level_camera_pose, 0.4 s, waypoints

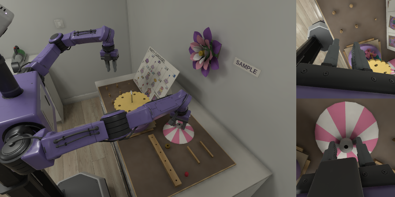R 166 690 626, 8 99 15, 90 0 -44, 45. L -225 502 912, 0 100 0, 99 0 -11, 30. Camera 755, 0 63 78, 100 1 0
R541673406508599515590500456045 L444625478500600500599500489030

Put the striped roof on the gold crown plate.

R541673406508599515590500456000
